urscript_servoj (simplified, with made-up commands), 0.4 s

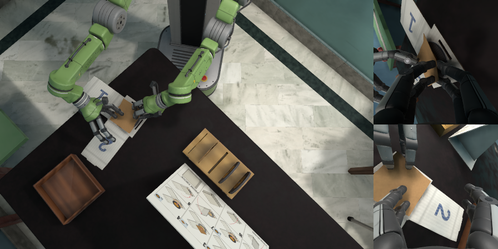R joints 17 17 47 40 79 -110 9, 669 -192 917, 35 61 -71, 86 8 50, 116, tips 19 -66 146, 18 66 147, -18 66 147, -18 -66 146. L joints -19 9 34 65 62 -93 -22, 589 -119 881, 25 -67 -70, -23 66 -71, 0, tips 18 6 146, 18 -7 146, -18 -7 146, -18 5 146. Torso joints 677. Base. Camera 810 119 1951, -19 -3 -98, -18 98 1
right: servoj([0.2894, 0.2882, 0.8246, 0.6946, 1.3815, -1.9202, 0.1634])
right: rq_move(20)
right: set_thumb([0.019, -0.066, 0.146])
right: set_index([0.018, 0.066, 0.147])
right: set_middle([-0.018, 0.066, 0.147])
right: set_ring([-0.018, -0.066, 0.146])
left: servoj([-0.3230, 0.1535, 0.5949, 1.1391, 1.0875, -1.6237, -0.3920])
left: rq_move(255)
left: set_thumb([0.018, 0.006, 0.146])
left: set_index([0.018, -0.007, 0.146])
left: set_middle([-0.018, -0.007, 0.146])
left: set_ring([-0.018, 0.005, 0.146])
set_torso([0.677])
set_base([0.000, 0.000, 0.0000])

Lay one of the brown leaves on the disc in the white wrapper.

right: servoj([0.2876, 0.2825, 0.8165, 0.6992, 1.3730, -1.9041, 0.1500])
right: set_index([0.018, 0.067, 0.147])
right: set_middle([-0.018, 0.065, 0.147])
left: servoj([-0.3226, 0.1549, 0.5886, 1.1337, 1.0795, -1.6209, -0.3979])
left: rq_move(254)
left: set_thumb([0.018, 0.007, 0.145])
left: set_index([0.018, -0.008, 0.146])
left: set_middle([-0.018, -0.008, 0.146])
left: set_ring([-0.018, 0.006, 0.146])
set_base([0.000, 0.000, 0.0001])
